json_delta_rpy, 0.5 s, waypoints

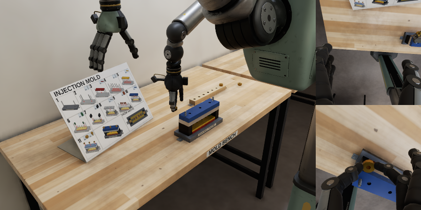R 463 69 136, 1 0 -100, 57 -82 1, 19, tips 0 -19 145, 23 80 144, 0 18 146, -23 77 145. L 439 350 413, 0 0 -100, 0 -100 0, 126, tips 0 76 145, 23 -74 147, 0 -74 147, -23 -74 147. Base. Camera -247 810 655, 66 -60 -45, -69 -73 -4

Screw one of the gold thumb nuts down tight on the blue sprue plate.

{"right": {"position": {"x": -26.6, "y": -8.6, "z": 29.4}, "rotation": {"roll": -0.1, "pitch": 0.0, "yaw": 20.9}, "grip": 0.04, "thumb": {"thumb_x": 0.0, "thumb_y": 8.2, "thumb_z": -3.2}, "index": {"index_x": 0.0, "index_y": -2.4, "index_z": 0.7}, "middle": {"middle_x": 0.0, "middle_y": -10.1, "middle_z": -3.4}, "ring": {"ring_x": 0.0, "ring_y": -0.1, "ring_z": 0.0}}, "left": {"position": {"x": 0.0, "y": 0.6, "z": -0.2}}, "base": {"forward": 0.3, "left": -0.6, "turn_left": 0.0}}
